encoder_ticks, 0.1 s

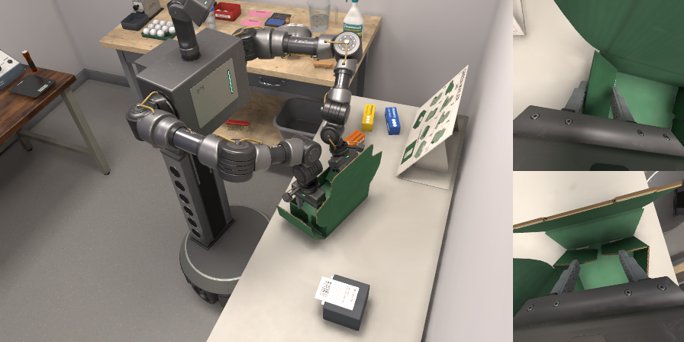R joints 95 4 -114 82 -67 7 86, 545 -57 80, 1 0 -100, -99 12 -1, 71. L joints 94 24 -123 103 -44 -30 -23, 593 158 58, 49 -11 -86, -12 -99 6, 42. Torso joints 792. Base. Camera 1085 -848 1292, -48 50 -72, 79 61 -11
3127,2092,757,2979,1281,2133,3021,71,3117,2320,646,3224,1551,1702,1785,42,792,0,0,2048

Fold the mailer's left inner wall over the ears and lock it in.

3116,2088,749,2964,1285,2135,3013,72,3109,2299,634,3201,1527,1695,1786,36,791,0,0,2048
